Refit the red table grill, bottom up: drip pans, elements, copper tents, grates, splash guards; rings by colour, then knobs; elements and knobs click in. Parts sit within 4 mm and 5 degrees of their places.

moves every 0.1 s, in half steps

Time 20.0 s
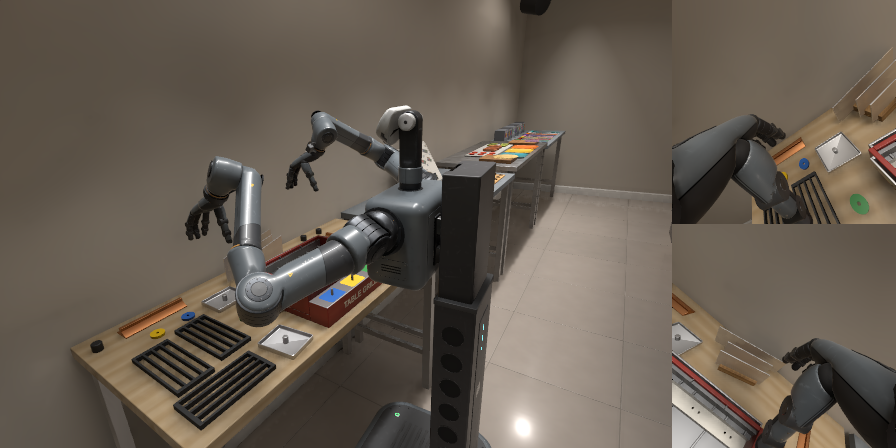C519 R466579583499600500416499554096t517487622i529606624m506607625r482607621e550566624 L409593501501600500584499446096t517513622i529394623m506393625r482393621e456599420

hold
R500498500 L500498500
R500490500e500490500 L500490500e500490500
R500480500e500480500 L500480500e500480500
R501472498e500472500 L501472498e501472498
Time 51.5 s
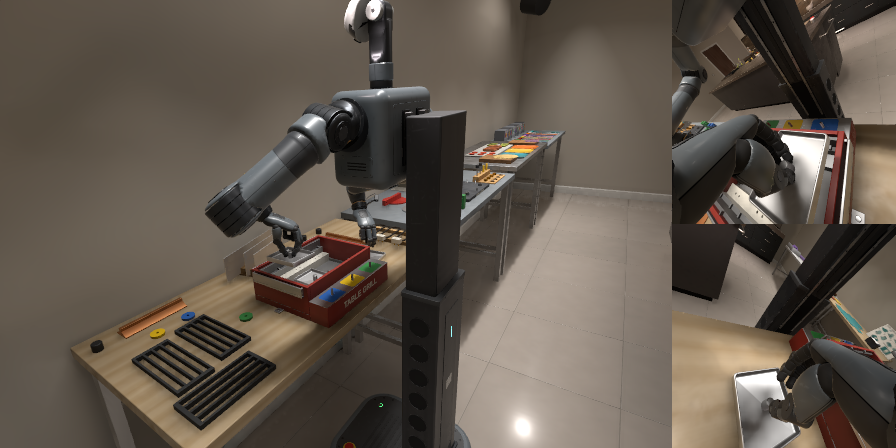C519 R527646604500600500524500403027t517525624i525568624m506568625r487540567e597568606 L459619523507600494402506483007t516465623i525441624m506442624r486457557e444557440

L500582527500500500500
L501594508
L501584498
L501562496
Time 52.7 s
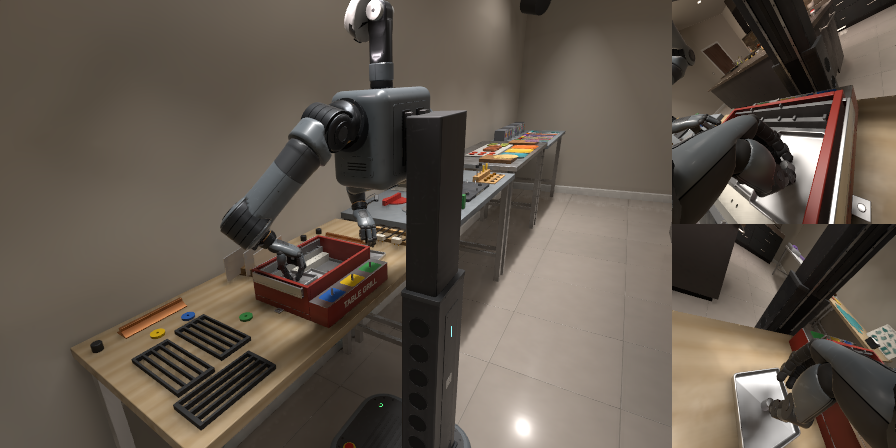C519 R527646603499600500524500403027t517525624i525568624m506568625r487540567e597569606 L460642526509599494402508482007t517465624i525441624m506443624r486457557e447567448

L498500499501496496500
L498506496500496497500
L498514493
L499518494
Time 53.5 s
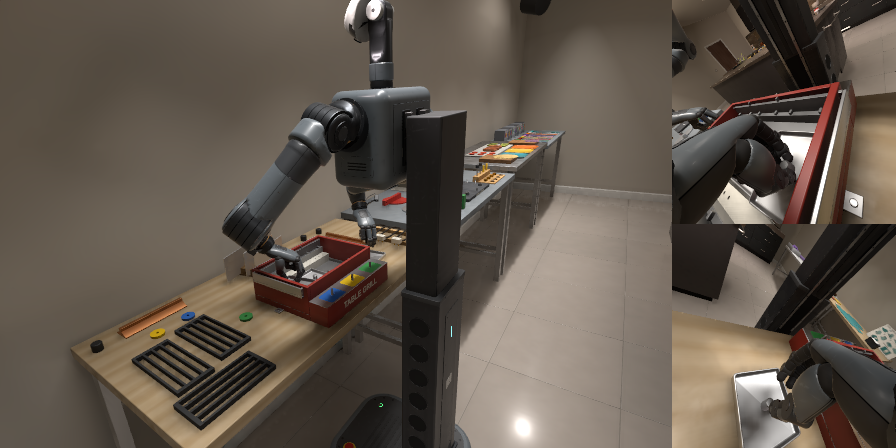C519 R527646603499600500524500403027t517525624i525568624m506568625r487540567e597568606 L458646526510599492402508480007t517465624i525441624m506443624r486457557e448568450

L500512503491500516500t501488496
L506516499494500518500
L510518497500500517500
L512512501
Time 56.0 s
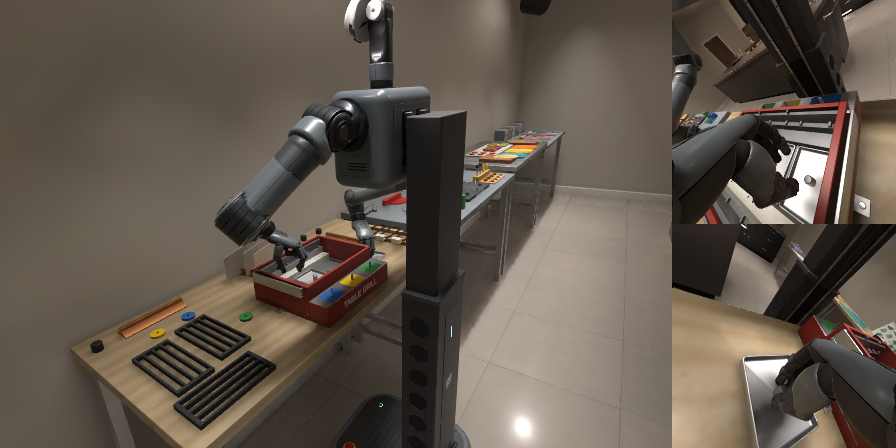C519 R525658604500600500525500403010t517534624i525561624m506560625r487540567e592573605 L458632526503600499403503477038t516480623i526425625m506426624r487460562e447562442

Ri500496501m500499500 L482442484500478500500r500501505
Rt500504499i500500499m500499499r500500499 L470456473500470500500r500500503
Rt501511498i500499499m500497498r500500498 L457464461499464502500m500498500
Rt501515496i500497498m500495498r500500497 L444468451499462502500
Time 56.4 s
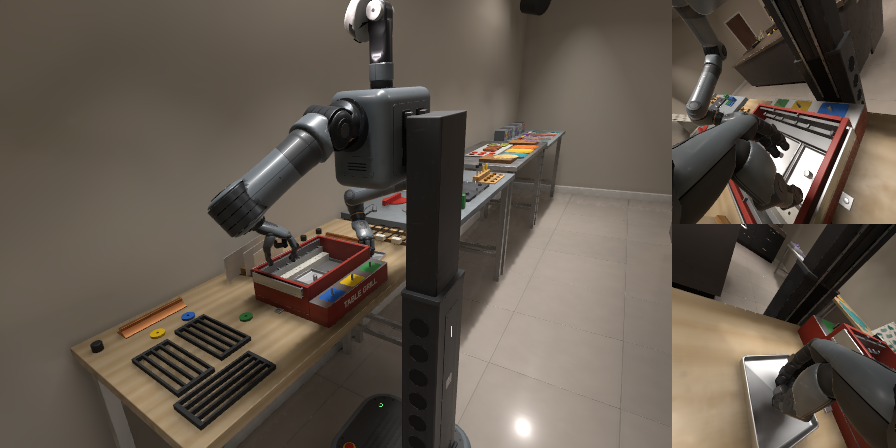C519 R525658604500600500525500403008t517535623i525561624m506559624r487540566e592573605 L451622519502600500411502455053t516488624i527418625m506418625r487460566e448553432

Rt501510497m500496498r500500497 L433470440499464502500
Rr500500497 L426470435500466500500
Rr500500497 L421474431499468502500
Rr500500497 L420480430499470502500
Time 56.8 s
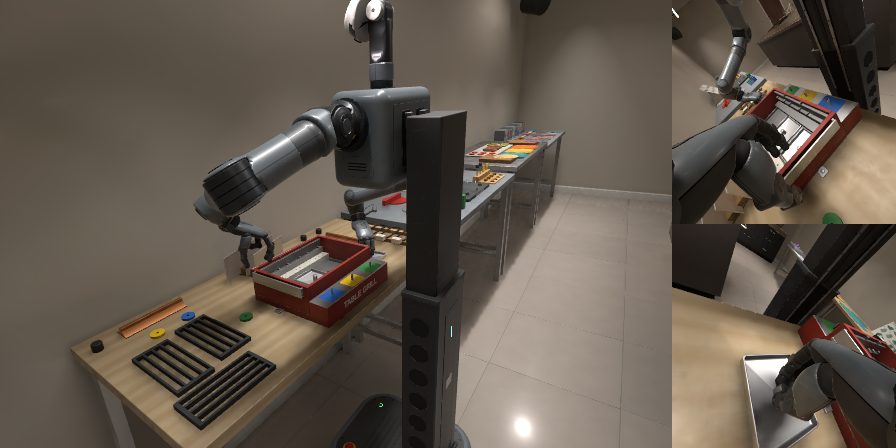C519 R525658604500600500525500403007t517536623i525561624m506558624r487540562e592573605 L435616505501600499425501434054t516488624i527418625m506418625r487460566e452539421

L425496434499476502500
Rt500508498r500500497 L434514441499480502500
L457532461500486500500
L478540479
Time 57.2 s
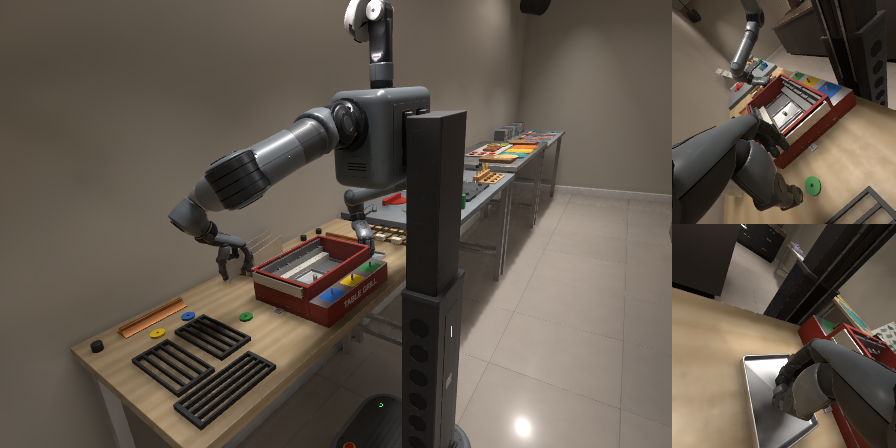C519 R525658604500600500525500403007t517536623i525561624m506558624r487540559e592573605 L423619495501600500434500425054t516488624i527418625m506418625r487460566e455535417

Rr500501498 L492528494
L498510499499500502500
hold
Rt501509497i500495498m500495498r500501499
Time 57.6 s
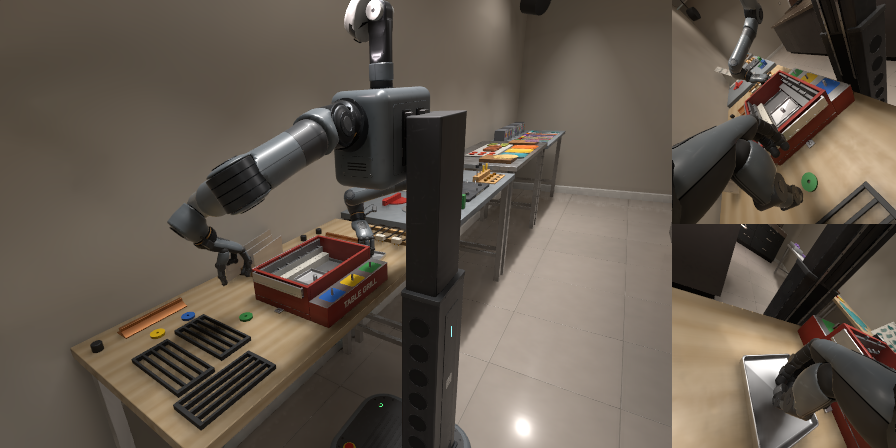C519 R525658604500600500525500403007t517536623i525561624m506559624r487541557e592573605 L422623494501600499434500425054t516488624i527418625m506418625r487460566e455537418

hold
Ri500494498r500501499
R498488499
R498470499
R498442499
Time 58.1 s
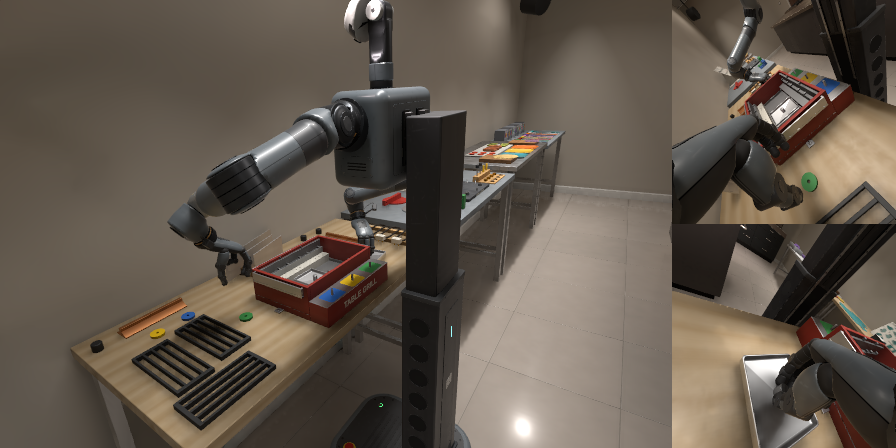C519 R525655604500600500525500403007t517536623i525561624m506558624r486542556e593572605 L422623494501600499434500425054t516488624i527418625m506418625r487460566e455537418

R498414499
R495396494t501511497
R492390491498500499500t501512496i499493498m500494497e517478510
R485392486
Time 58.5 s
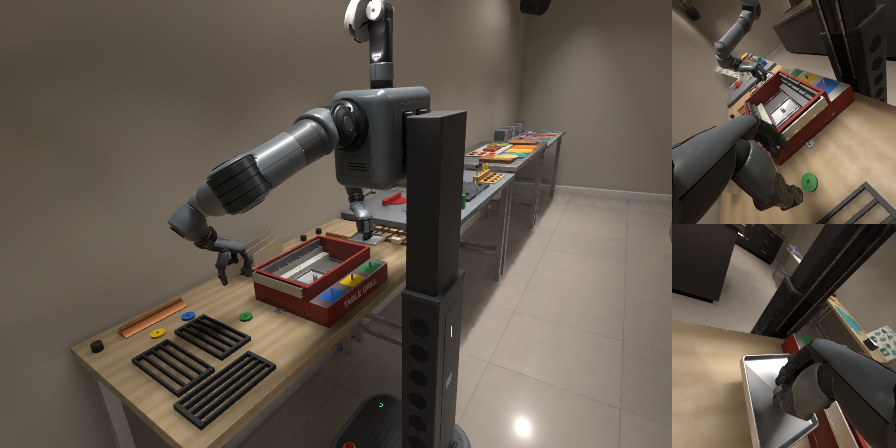C519 R524634603500600501525501403007t517536623i525561624m506558624r486542556e598566608 L422623494501600499434500425054t516488624i527418625m506418625r487460566e455537418

R479398482498502499500e498476526
R472408474498502496500m500494498e487472538
R464422468498504496500e474482535
R455444459497504498500e463488537
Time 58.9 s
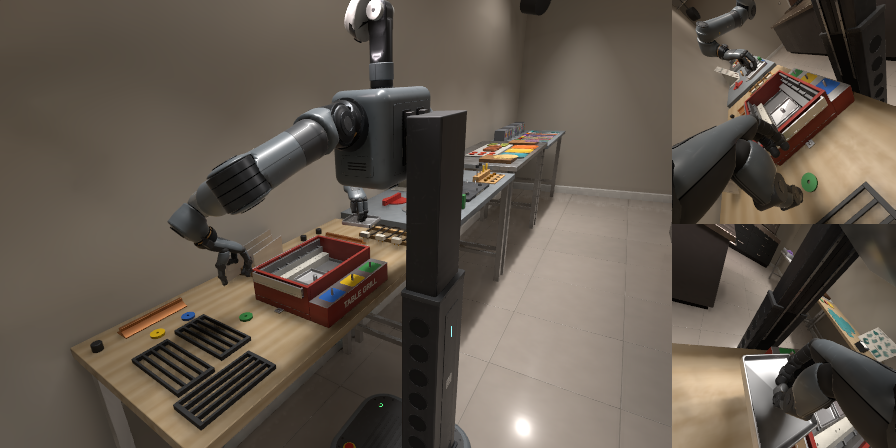C519 R518615597502600500523500403007t517536623i525561624m506558624r486542556e595562614 L422623494501600499434500425054t516488624i527418625m506418625r487460566e455537418

R449464452497504498500e451502529
R441484446498504496500
R434504438496506495500
R430520433495508496500
